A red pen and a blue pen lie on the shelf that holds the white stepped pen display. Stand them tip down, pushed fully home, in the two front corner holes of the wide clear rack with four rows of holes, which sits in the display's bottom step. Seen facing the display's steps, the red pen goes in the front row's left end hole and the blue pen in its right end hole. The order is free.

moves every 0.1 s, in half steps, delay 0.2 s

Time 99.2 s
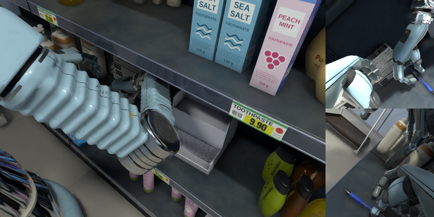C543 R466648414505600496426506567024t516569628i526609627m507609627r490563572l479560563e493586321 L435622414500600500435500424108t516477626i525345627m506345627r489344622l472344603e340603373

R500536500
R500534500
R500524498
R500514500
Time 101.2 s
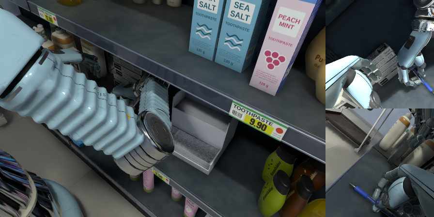C543 R466653413505600496426506567006t516577626i525600627m506600627r491563565l480561557e491588321 L435622414500600500435500424108t516477626i525345627m506345627r489344622l472344603e340603373

R499488498498500500500 L500500500
Rr499500496l501501497
hold
Rr500501497l500501497
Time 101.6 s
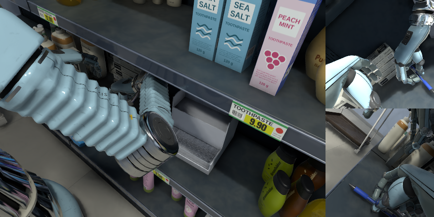C543 R465650413505600495426507567006t516577626i525600627m506600627r490562562l479561554e493587320 L435622414500600500435500424108t516477626i525345627m506345627r489344622l472344603e340603373

R500492484506500493500
R501478457517500484500
R504468437524502477500r499502499
R505466431527502474500
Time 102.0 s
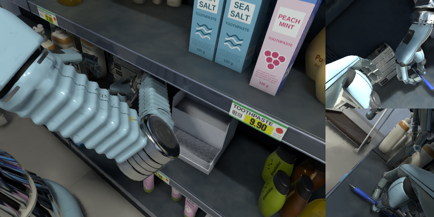C543 R466647409511599501427508568006t516577626i525600627m506600627r491563559l478562551e494586313 L435622414500600500435500424108t516477626i525345627m506345627r489344622l472344603e340603373

R508466428525500473500
R512466427525500475500
R517468426527498476500
R523470425527498474500
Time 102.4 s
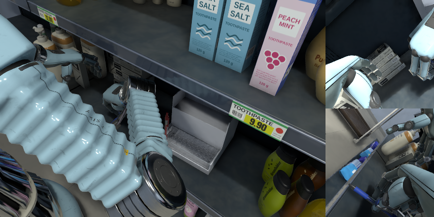C543 R469639394531593520430508570006t516577626i525600627m506600627r490564558l478562551e493581288 L435622414500600500435500424108t516477626i525345627m506345627r489344622l472344603e340603373

R532470424525498473500
R538470423525498473500
R546472425527498474500
R553476429527498476500
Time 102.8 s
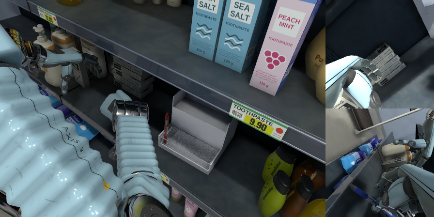C543 R476632378548579538430508571006t516577626i525600627m506600627r490565558l478562551e491566266 L435622414500600500435500424108t516477626i525345627m506345627r489344622l472344603e340603373

R563480431527498476500
R571482433527496474500
R579486440527496474500
R588490446527496474500
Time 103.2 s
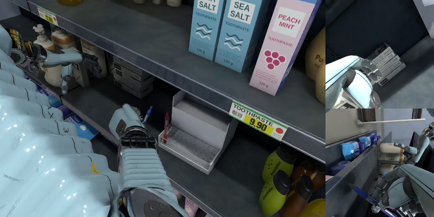C543 R489625363559559555429505571006t516577626i525600627m506600627r490565558l478562551e495543259 L435622414500600500435500424108t516477626i525345627m506345627r489344622l472344603e340603373

R595494452527494474500e508490508
R599500461529494474500e506516510
R604506471529496474500
R608512482527496476500
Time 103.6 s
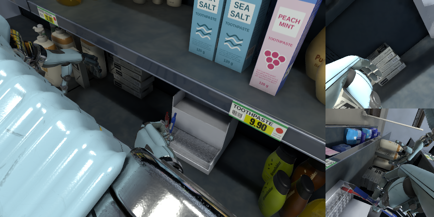C543 R509622353565534568427503568006t516577626i525600627m506600627r490565558l478562551e497539261 L435622414500600500435500424108t516477626i525345627m506345627r489344622l472344603e340603373

R601516491524496477500
R587518499521496481500
R559514503516498487500
R526508503506502493500
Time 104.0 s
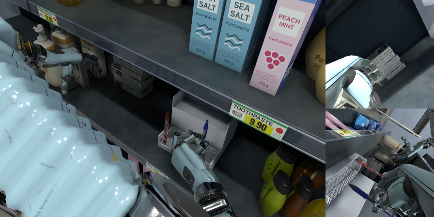C543 R530624351564510576423502564006t516577626i525600627m506600627r490565558l478562551e497555267 L435622414500600500435500424108t516477626i525345627m506345627r489344622l472344603e340603373

hold
hold
hold
hold
